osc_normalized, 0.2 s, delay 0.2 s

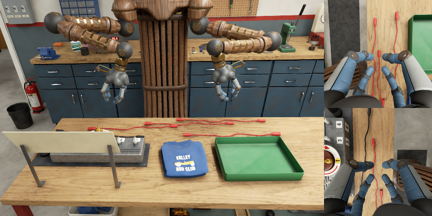R 546 -277 195, 0 -36 -93, -70 67 -26, 41, tips 0 -30 179, 30 0 179, 0 30 179, -30 0 179. L 525 371 194, 1 36 -93, 71 65 26, 42, tips 0 31 179, 31 0 179, 0 -31 179, -31 0 179. Base. Camera 1666 50 787, -86 -4 -51, -3 100 -3

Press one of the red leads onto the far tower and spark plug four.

[-0.015, 0.213, -0.105, -0.049, -0.003, 0.000, 0.80, 0.000, 0.013, 0.000, -0.008, 0.000, 0.006, 0.000, -0.008, 0.006, 0.008, 0.000, 0.006, 0.007, -0.014, -0.067, 0.035, 0.002, -0.013, 0.79, 0.000, -0.049, -0.025, -0.070, 0.000, -0.036, 0.000, 0.070, -0.036, 0.070, 0.000, -0.036, 0.000, 0.000, 0.000]
